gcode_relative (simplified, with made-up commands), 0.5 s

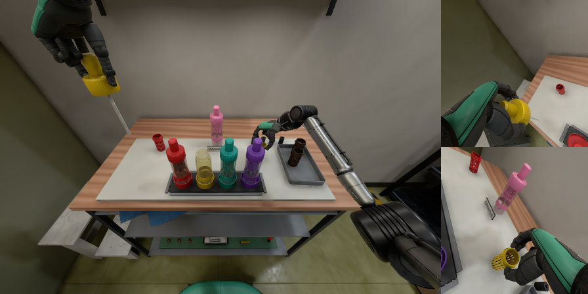R 610 -184 99, 2 1 -100, 81 59 2, 43, tips 15 18 124, 24 76 125, 6 76 125, -10 40 66, -22 39 59. L 463 265 418, 0 -1 -100, -46 -89 1, 50, tips 15 -13 125, 24 -76 125, 6 -79 126, -11 -43 56, -22 -42 51. Base. Head 0 38. Camera 118 0 521, 74 0 -67, 0 -100 0

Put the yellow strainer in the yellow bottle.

T1 G91 G1 X0.3 Y0.6 Z1.0 A0.0 B0.0 C0.0 S23.6
T1 M100 (thumb) 0.0 1.5 -0.3
T1 M100 (index) 0.1 -1.6 -0.3
T1 M100 (middle) 0.0 -5.6 0.0
T1 M100 (ring) 0.0 0.0 1.1
T2 G91 G1 X0.0 Y0.0 Z0.0 A0.0 B0.0 C0.0 S35.2
